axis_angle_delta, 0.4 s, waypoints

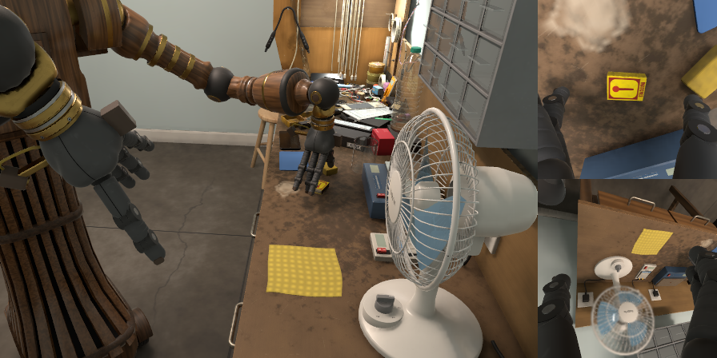R 748 21 315, 3 49 -87, -92 36 17, 126, tips 0 -76 145, 23 74 146, 0 74 146, -23 102 129. L 495 616 46, -2 6 -100, -33 94 6, 126, tips 0 76 145, 23 -101 131, 0 -73 147, -23 -103 129. Camera 1175 -144 596, -67 56 -49, 64 77 1

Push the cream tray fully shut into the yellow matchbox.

right position: 0.0 0.0 0.0; thumb: 0.0 0.1 0.0; index: 0.0 0.0 0.0; middle: 0.0 0.0 0.0; ring: 0.0 0.0 0.1
left position: -2.2 -1.8 6.1; rotation: -0.91 -0.42 0.01 2.7; thumb: 0.0 0.0 0.0; index: 0.0 -0.2 -0.2; middle: 0.0 0.0 0.0; ring: 0.0 0.0 0.0
